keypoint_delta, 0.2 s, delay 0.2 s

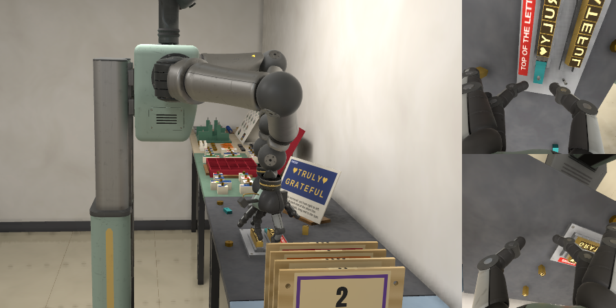R 112 519 1469, -2 100 4, -53 -5 84, 45, tips 0 -32 145, 23 102 129, 0 31 147, -23 101 130. L 132 550 1752, 6 100 -6, -98 5 -19, 35, tips 0 27 145, 23 -96 135, 0 -26 146, -23 -89 139. Base. Camera 611, 0 19 98, 100 -2 0

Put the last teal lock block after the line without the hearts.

R500500500502500497498500504t500500500i500500500m500501500r500502499 L471495547518500480486500550t500502500i500493494m500498500r500487490 B500500500
